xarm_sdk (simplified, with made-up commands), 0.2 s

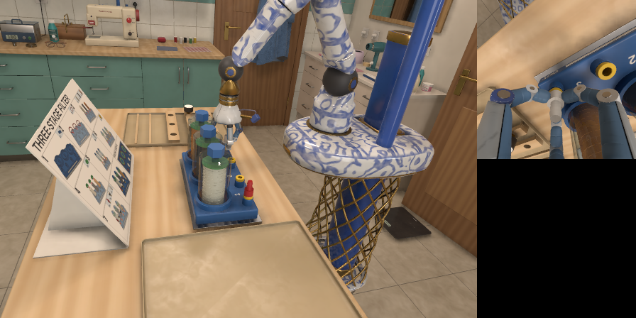R 440 13 71, 0 0 -100, 88 48 0, 18, tips 0 -19 131, 15 8 132, -14 8 132. Base. Camera 694 920 552, -28 -83 -49, -96 27 9
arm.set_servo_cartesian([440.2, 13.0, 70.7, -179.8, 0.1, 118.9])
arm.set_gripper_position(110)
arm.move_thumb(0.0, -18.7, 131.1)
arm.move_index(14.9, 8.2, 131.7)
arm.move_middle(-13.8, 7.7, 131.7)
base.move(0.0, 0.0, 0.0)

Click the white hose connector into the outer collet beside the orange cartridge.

arm.set_servo_cartesian([440.4, 13.1, 74.7, -179.8, 0.2, 118.9])
arm.set_gripper_position(23)
arm.move_thumb(0.0, -13.7, 128.2)
arm.move_index(5.9, 3.2, 125.8)
arm.move_middle(-5.8, 2.7, 125.8)
base.move(-0.1, -0.2, 0.0)
